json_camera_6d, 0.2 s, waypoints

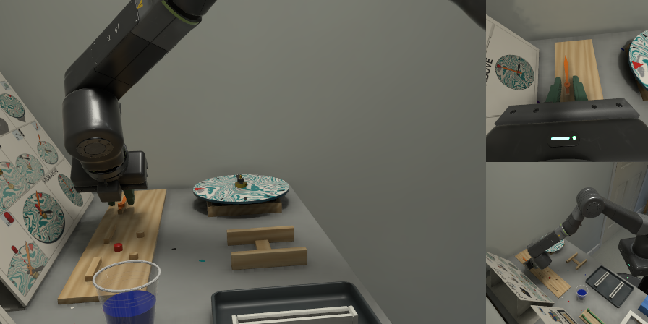R -216 63 823, -6 49 87, 99 -5 10, 22. Camera 275, -3 -97 -23
{"arm": {"position": [-0.216, 0.063, 0.823], "rotation": [-0.094, -0.868, 0.488, 0.994, -0.053, 0.097], "gripper": 0.022}}

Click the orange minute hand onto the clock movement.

{"arm": {"position": [-0.216, 0.063, 0.823], "rotation": [-0.093, -0.868, 0.488, 0.994, -0.051, 0.098], "gripper": 0.000}}
